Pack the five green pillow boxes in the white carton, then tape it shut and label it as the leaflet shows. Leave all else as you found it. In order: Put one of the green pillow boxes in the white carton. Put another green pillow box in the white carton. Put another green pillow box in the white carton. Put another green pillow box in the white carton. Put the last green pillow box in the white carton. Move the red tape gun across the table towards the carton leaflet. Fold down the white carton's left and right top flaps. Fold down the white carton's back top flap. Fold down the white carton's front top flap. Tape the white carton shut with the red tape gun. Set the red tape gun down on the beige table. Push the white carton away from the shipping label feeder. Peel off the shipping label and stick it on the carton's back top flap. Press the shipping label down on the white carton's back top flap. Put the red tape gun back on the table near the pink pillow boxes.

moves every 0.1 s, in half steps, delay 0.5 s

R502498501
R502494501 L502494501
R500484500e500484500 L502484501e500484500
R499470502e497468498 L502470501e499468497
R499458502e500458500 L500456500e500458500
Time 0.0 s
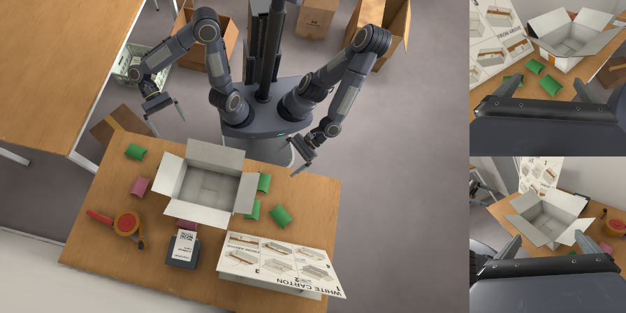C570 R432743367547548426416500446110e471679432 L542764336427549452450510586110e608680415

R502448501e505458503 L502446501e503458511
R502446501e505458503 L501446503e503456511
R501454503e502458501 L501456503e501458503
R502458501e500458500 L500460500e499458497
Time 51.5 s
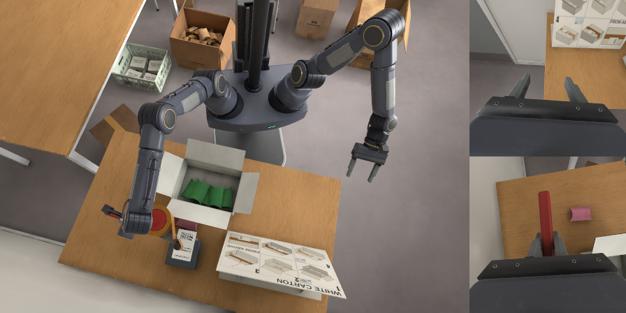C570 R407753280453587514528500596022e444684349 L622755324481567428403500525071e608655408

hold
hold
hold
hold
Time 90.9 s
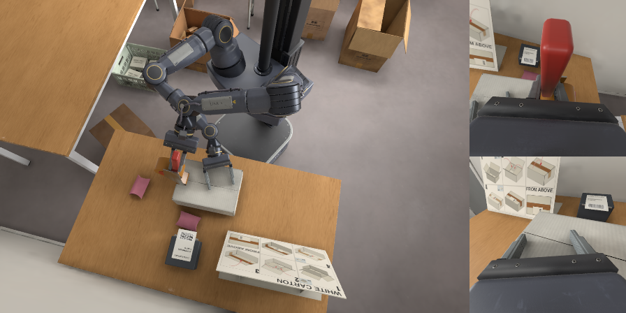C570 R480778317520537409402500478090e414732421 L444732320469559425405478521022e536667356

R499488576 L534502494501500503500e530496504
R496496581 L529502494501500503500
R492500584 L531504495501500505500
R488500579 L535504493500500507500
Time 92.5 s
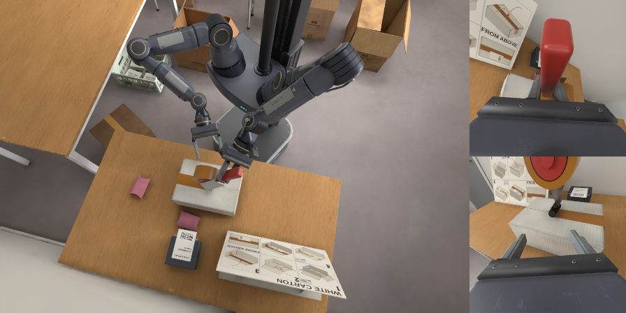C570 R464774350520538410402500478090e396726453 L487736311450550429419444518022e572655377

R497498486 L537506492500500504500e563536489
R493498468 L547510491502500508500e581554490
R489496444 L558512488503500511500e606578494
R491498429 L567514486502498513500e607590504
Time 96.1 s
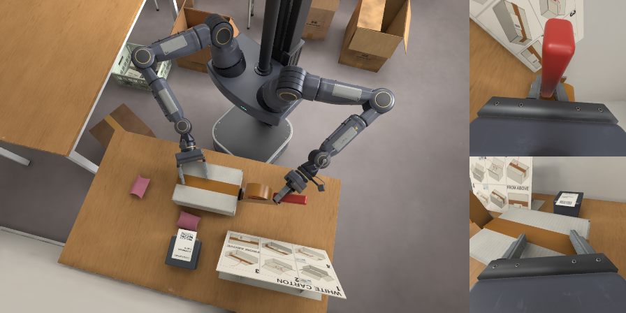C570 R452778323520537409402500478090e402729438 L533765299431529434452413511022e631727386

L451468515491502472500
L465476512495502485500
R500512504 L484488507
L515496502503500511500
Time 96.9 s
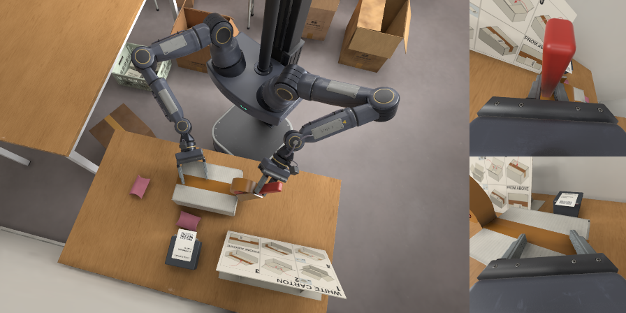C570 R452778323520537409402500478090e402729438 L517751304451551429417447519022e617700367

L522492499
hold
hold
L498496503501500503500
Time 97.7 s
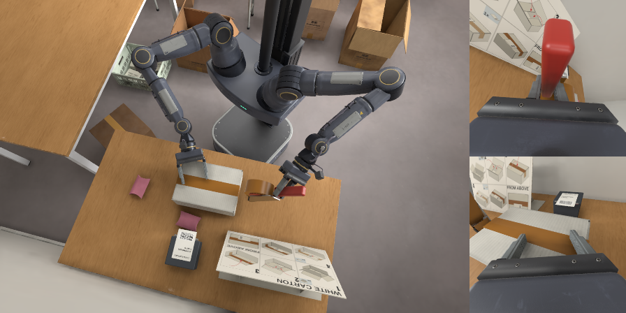C570 R452778323520537409402500478090e402729438 L533750300443545431427433516022e625698386

R500448504 L547466456511488509500e437396509
R500458504 L552472464520478517500e422392509
R501478503 L546484486530468525500e421406511
L539494505536464529500e422418514
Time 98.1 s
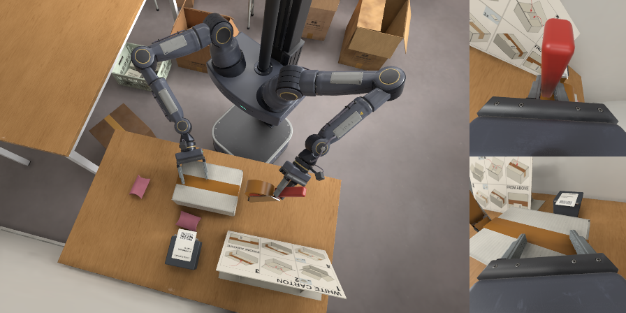C570 R452777323520538410402500478090e402727438 L535748298443545431428433516022e624694386

R501498503 L538500514540462531500e406420509
L537502513542462532500
L537502513540462531500e384434491
L536502514540462531500e407456491
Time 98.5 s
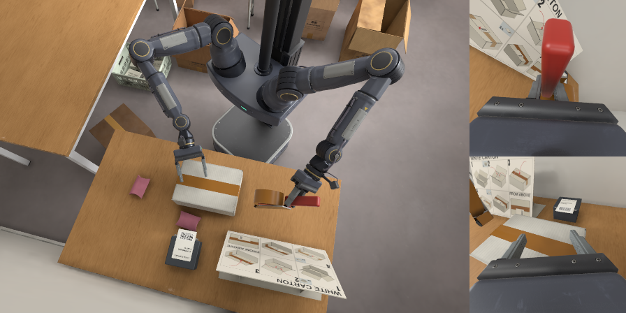C570 R452769323520538410402500478090e403718438 L544744290448549430435424496022e609673389

L535508516540462531500e446478493
L531520518540462531500e479494492
L526536523540462531500
L521552527540462531500
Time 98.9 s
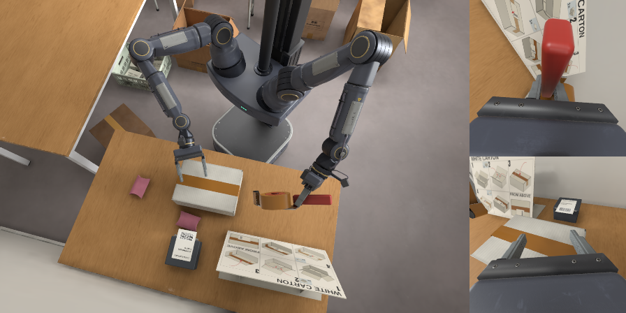C570 R452769323520538410402500478090e403718438 L552745292455559432459419457022e587657389

L517564531539462533500
L514572534539462533500
L513576536541462534500
L512576535539462533500
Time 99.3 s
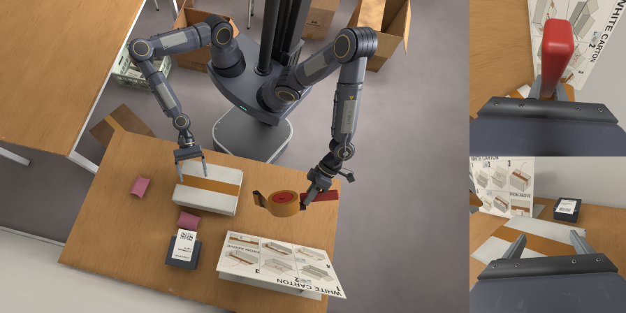C570 R452769323520538410402500478090e403718438 L559749296460569439492431428022e580654388

L512576535539462533500
L510578534537464532500
L510578529535466528500e544552461
L508578526528474524500e548560463
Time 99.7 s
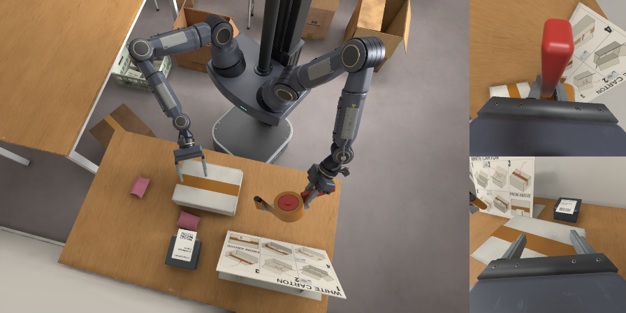C570 R452769323520538410402500478090e403718438 L562765302459576450527457414022e587660382

L505576515513486513500e550566467
L500568507503494507500e548566475
L501554503e541556482
L499540502498500499536e531546491
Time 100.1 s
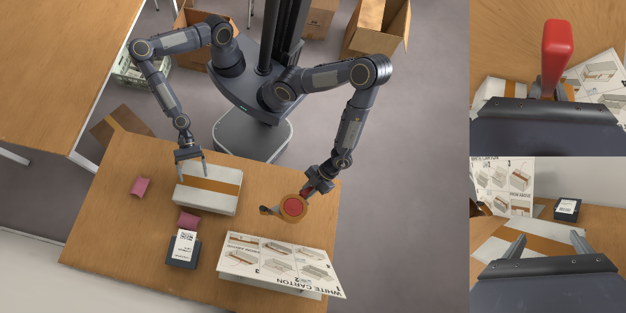C570 R452769323520538410402500478090e403718438 L565783309455580461556491418022e596669373

L499530502e526538495
L499520502e520528498
L502506501e512514500
Le506508501
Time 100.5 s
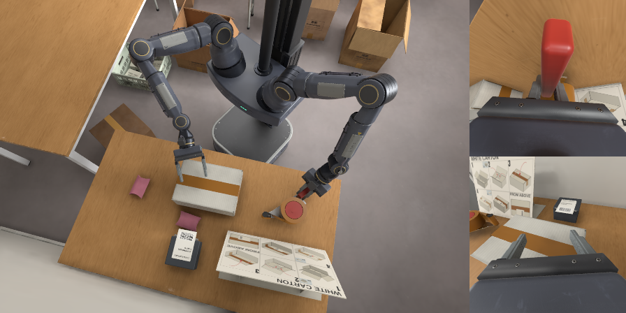C570 R452769323520538410402500478090e403718438 L565799311452580463562501422022e605682367

hold
hold
hold
hold
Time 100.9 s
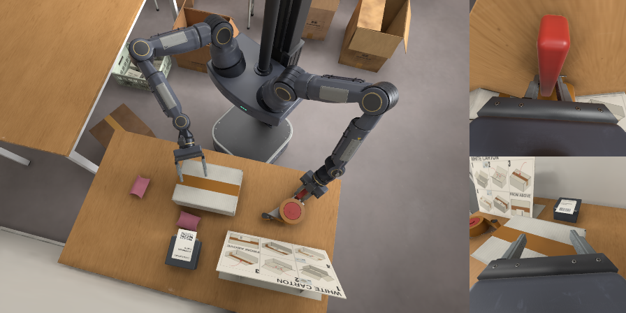C570 R452769323520538410402500478090e403718438 L565804310453580463562500421046e608687366

L499476502
L499448502
L501422503
L500410504
L499406502
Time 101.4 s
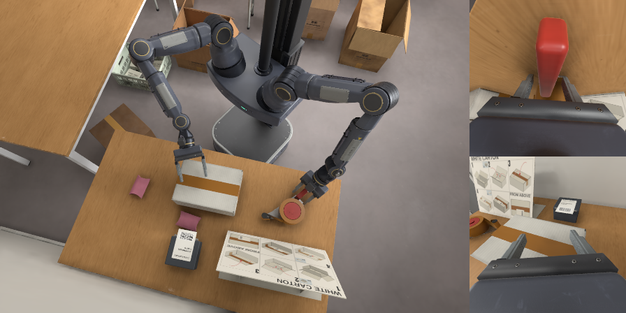C570 R452769323520538410402500478090e403718438 L565804310453580463562500422058e609688366

L499406502
L499422502
L498444503e471468529
L501472503
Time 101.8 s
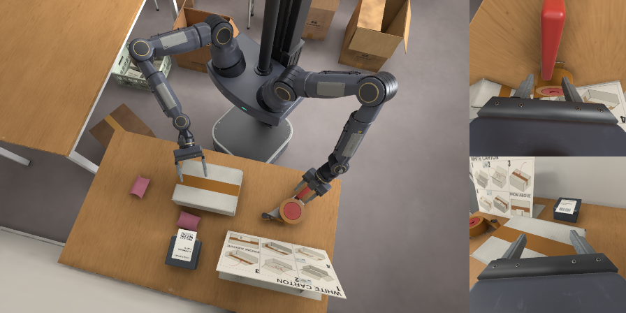C570 R452769323520538410402500478090e403718438 L565789311453580463562500422058e599674370

hold
hold
L499498502
hold
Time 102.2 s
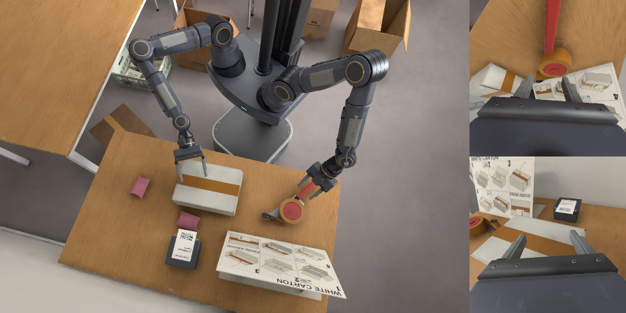C570 R452769323520538410402500478090e403718438 L565773310453580463562500422058e588662377

B500501505
B501502514
B501504524
B502506534
B502507543
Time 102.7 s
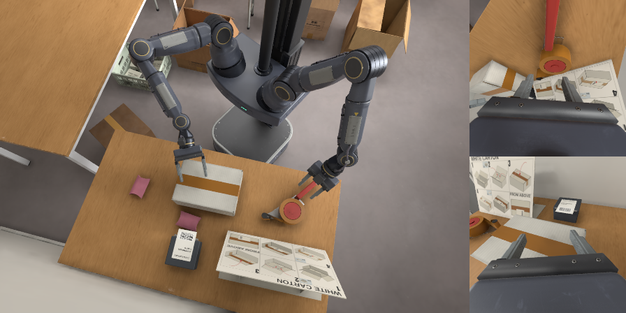C570 R452769323520538410402500478090e403718438 L565772310453580463562500422058e588661378

B502508552
B503509559
B503511567
B503512571
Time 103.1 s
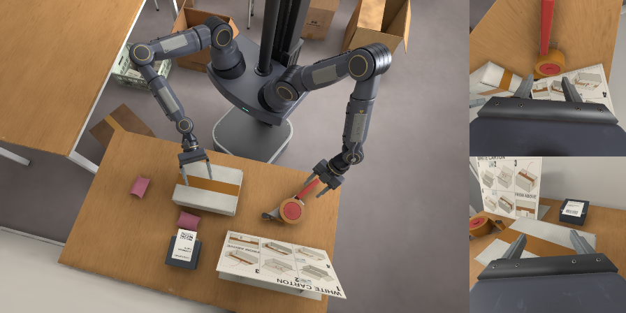C570 R462769317526538411404500472090e405718429 L575772312456580460567500426058e594661381

B503513577
B504513581
B503513581
B503513581
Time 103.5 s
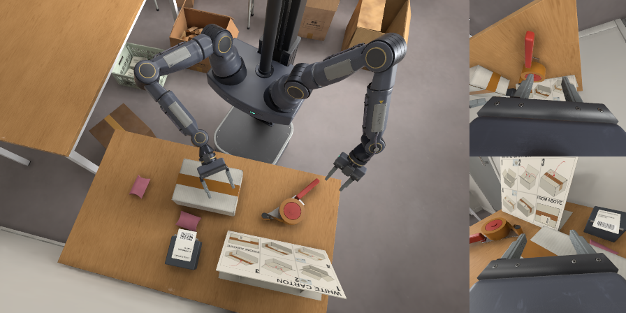C570 R489769305541538417410500456090e413718405 L602772320463580453579500439058e608661391

B503513582
B504513580
B503512575
B503512572
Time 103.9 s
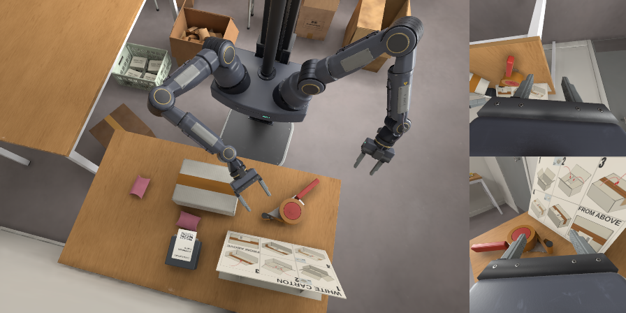C570 R528769296559538429423500436090e431718377 L634772337475580446591500458058e624661407

B503510564
B503509558
B502508550
B502507541
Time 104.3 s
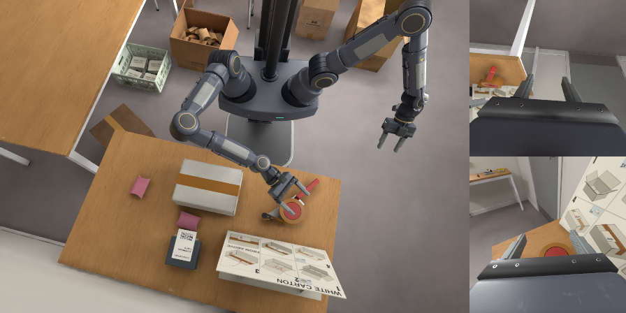C570 R569769298574538445440500420090e456718352 L663772362489580441598500481058e635661428

B502505532
B501504522
B500502512
hold
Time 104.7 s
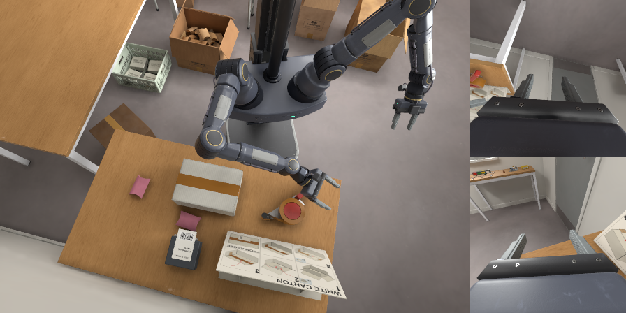C570 R598769304583538458455500411090e477718339 L679772384499580440600500499058e641661444

hold
hold
hold
hold
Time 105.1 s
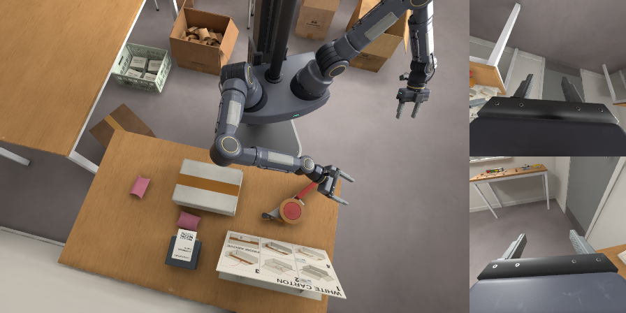C570 R610769309586538464462500408090e487718334 L685772394503580440600500506058e642661451

hold
R471498494504508500500
R440500487508520502500
R409500481511530504500
R394502479516534505500
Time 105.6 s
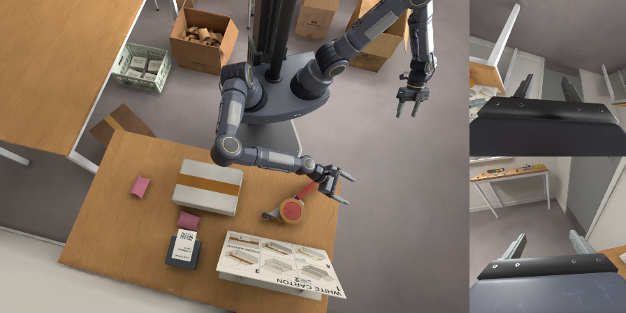C570 R610769309586538465462500408090e487718334 L685772394503580440600500506058e642661451

R382502476518538506500
R378504474518538506460
R380504475518538506460
R382504476518538506460
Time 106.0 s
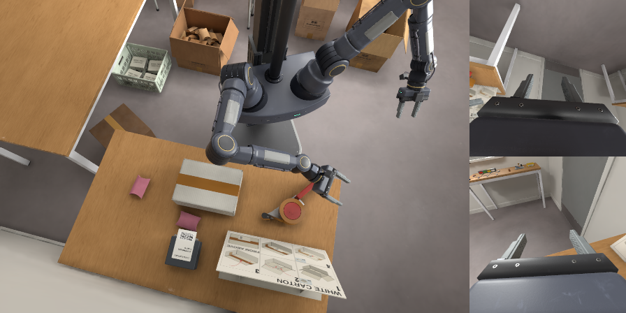C570 R599769306580541456451503413090e480715336 L685772394503580440600500506058e642661451

R381502478518538506500
R381502478518538506460
R379502476518540506462
R381504478518540506500
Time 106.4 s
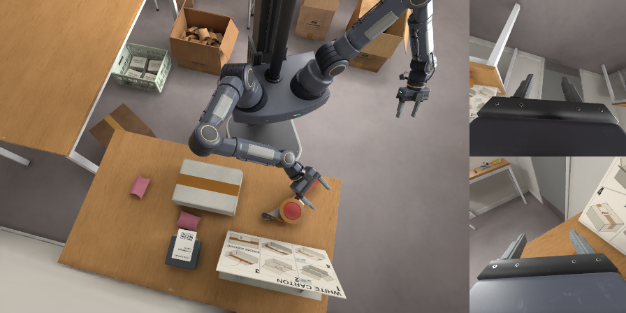C570 R574770301564551442428511431090e466706342 L684772394503580440600500506058e642661451

R380504479518538506500
R377504480518538506500
R379502481518538506500
R379502481518538506500
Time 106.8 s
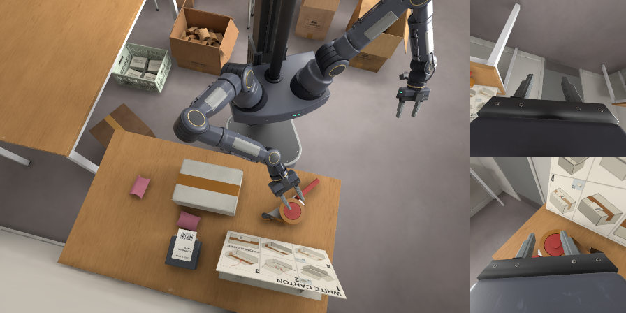C570 R548771296544561434412516456038e457696351 L684772394503580440600500506058e642661451

R379502481518540506500
R379502484518540506500
R379502484518538506500
R379502484518538506500
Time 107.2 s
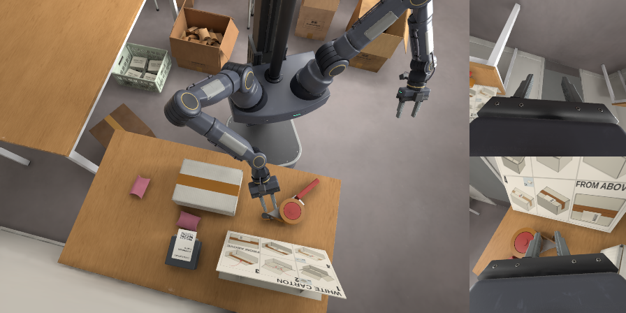C570 R523772291522571433403516484028e453685360 L684772394503580440600500506058e642661451

R378504485518540506500
R380504486518538506500e486508503
R386506488518536506500e483518497
R392512489516536505500e485524491
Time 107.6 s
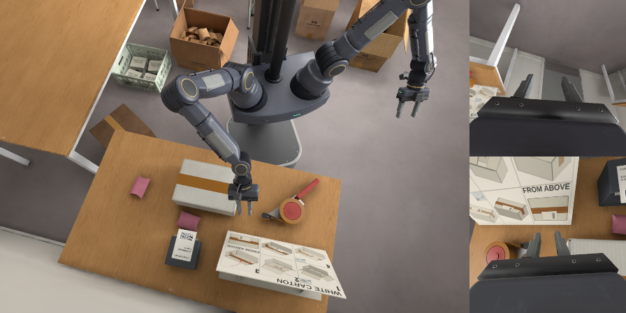C570 R497773287501580439402512514028e453678367 L684772394503580440600500506058e642661451

R427538498511524504500
R463562511505514503500
R493554531
R507534551
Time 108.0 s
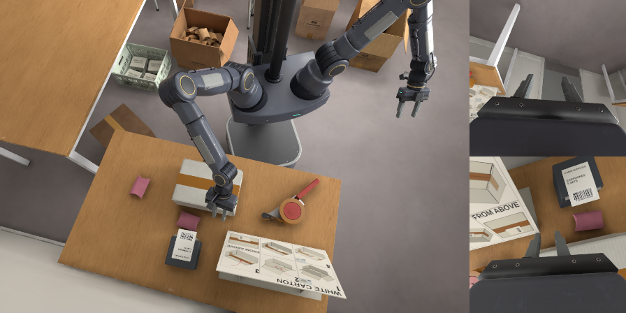C570 R472774284482586453410505542028e450679368 L684772394503580440600500506058e642661451

R513516564
R514506567
R515506565
R512504558
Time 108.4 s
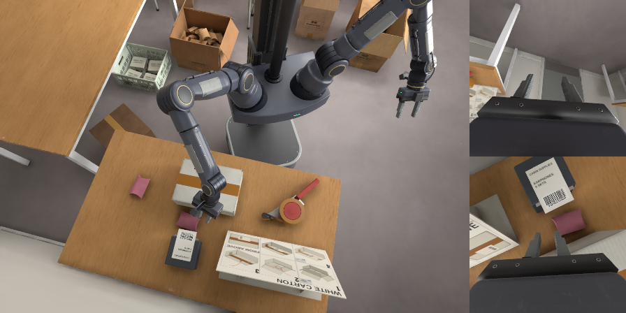C570 R462784286475588460416500554028e448684365 L684772394503580440600500506058e642661451

R506490534
R500470507
R497448489
R497440486
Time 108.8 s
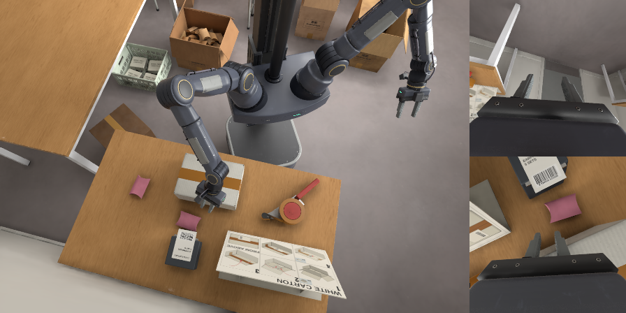C570 R464786298475588459415500553028e449679369 L684772394503580440600500506058e642661451

R497446489e501482522
R497460493
R499478497
hold
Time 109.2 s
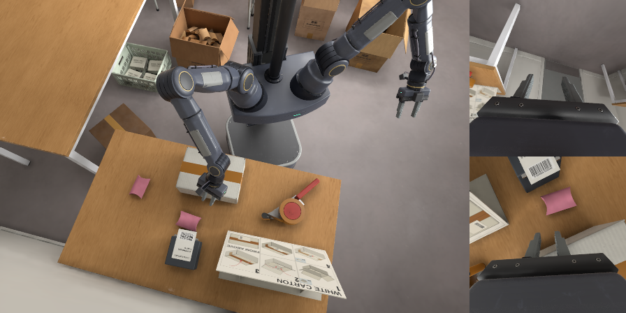C570 R465780301475588460416500554028e450675374 L684772394503580440600500506058e642661451

hold
hold
R492500498501486510500 L482502483496488511500
R485500491502472520500 L464506460488476523500
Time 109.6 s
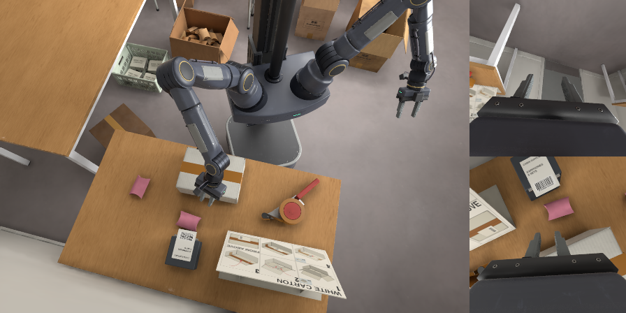C570 R465772300475588460416500554028e450671377 L684772394503580440600500506058e642661451

R481500484502462527500 L449510441483466532500
R481498482503456530500 L442512433483462536500
R478498482504450533500 L438514428483458541500
R478498482502450532500 L440512429481458540500e541538517
R480498486501458529500 L450510440482464534500e544548528
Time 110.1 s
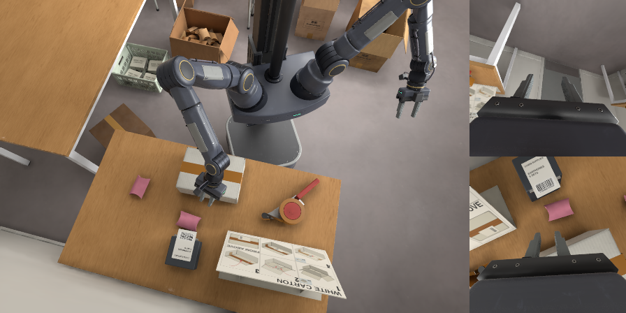C570 R464772299474587459412496548028e451672377 L682772391502579439599506512058e643662451

R486498489502466524500 L460506453485472528500e540546526
R488498488501468522500 L459506455488474528500e533534496
R487500487501466522500 L455506450488472528500e524514452
R485500486502464524500 L448506443487468530500e517506424
